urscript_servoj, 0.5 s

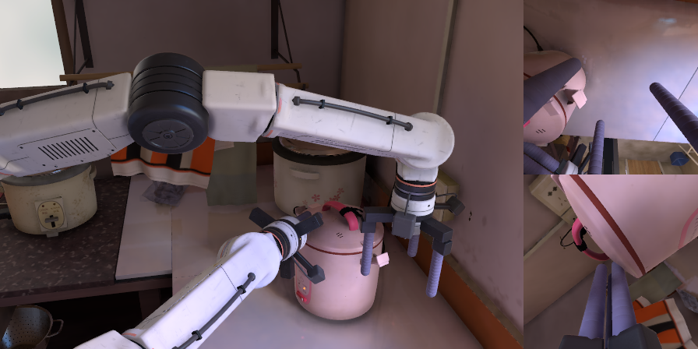R joints 70 -22 91 50 32 8 -65, 607 513 216, 35 92 -19, 9 -23 -97, 11. L joints 110 0 -35 45 60 -87 40, 779 407 191, 0 0 -100, 65 -76 0, 116. Torso joints 716. Camera 666 -321 714, -17 89 -43, 98 19 -1
servoj([1.2201, -0.3845, 1.5811, 0.8812, 0.5647, 0.1337, -1.1366]) # right
rq_move(231) # right
servoj([1.9220, 0.0020, -0.6175, 0.7842, 1.0447, -1.5109, 0.7008]) # left
rq_move(0) # left
set_torso([0.716])

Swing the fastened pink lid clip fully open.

servoj([1.2400, -0.3917, 1.5312, 0.8605, 0.6127, 0.1375, -1.1206]) # right
rq_move(228) # right
servoj([1.8605, -0.0010, -0.6427, 0.7379, 1.0897, -1.5013, 0.7010]) # left
